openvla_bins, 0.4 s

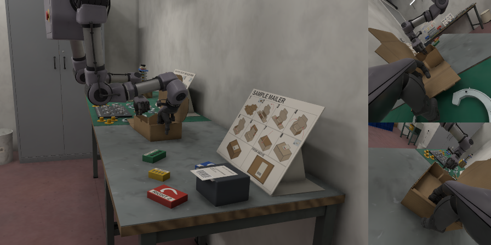R -90 36 1482, -1 97 25, -45 -23 86, 32, tips 15 23 124, 23 70 125, 5 70 125, -11 39 65, -27 37 59. L -245 -28 1817, 11 99 -7, -43 12 90, 33, tips 15 -13 111, 24 -79 113, 5 -43 74, -11 -40 66, -27 -37 60. Base. Camera 420, 3 -97 -23

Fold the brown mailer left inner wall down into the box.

128 128 128 128 128 128 85 128 128 128 128 128 128 128 128 128 128 128 128 128 128 128 135 139 116 123 129 125 88 128 128 128 128 128 128 128 128 128 128 128 128 128 128 128 128 128 128
